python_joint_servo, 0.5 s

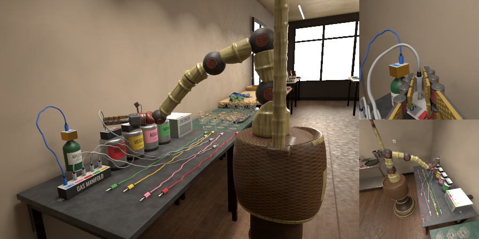R joints -7 9 90 36 138 54 28, 814 249 1017, 77 64 0, 64 -77 0, 16. Torso joints 209. Base. Camera -141 1105 1265, 50 -84 -21, -87 -50 -6
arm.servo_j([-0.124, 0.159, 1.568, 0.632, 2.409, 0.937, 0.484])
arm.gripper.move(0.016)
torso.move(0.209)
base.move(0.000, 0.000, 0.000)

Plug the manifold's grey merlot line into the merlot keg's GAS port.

arm.servo_j([-0.126, 0.235, 1.556, 0.608, 2.423, 0.935, 0.462])
arm.gripper.move(0.000)
